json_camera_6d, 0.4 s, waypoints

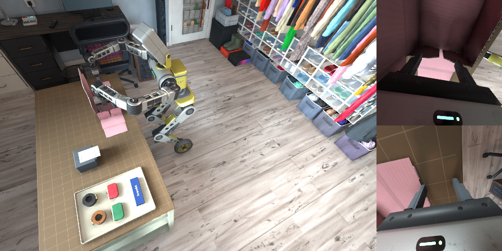R -781 -401 1613, -7 60 80, -46 -73 51, 64. L -574 -118 1316, -7 60 80, 90 -31 31, 80. Base. Camera 1104, 6 -60 -80
{"right": {"position": [-0.781, -0.401, 1.613], "rotation": [-0.887, 0.327, -0.325, -0.456, -0.730, 0.509], "gripper": 0.064}, "left": {"position": [-0.574, -0.118, 1.316], "rotation": [-0.431, -0.738, 0.519, 0.900, -0.307, 0.310], "gripper": 0.080}, "base": [0.000, 0.000, 0.000]}

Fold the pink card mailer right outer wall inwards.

{"right": {"position": [-0.774, -0.408, 1.587], "rotation": [-0.886, 0.327, -0.330, -0.459, -0.725, 0.514], "gripper": 0.067}, "left": {"position": [-0.573, -0.110, 1.326], "rotation": [-0.430, -0.736, 0.523, 0.900, -0.305, 0.310], "gripper": 0.081}, "base": [0.000, 0.000, 0.000]}
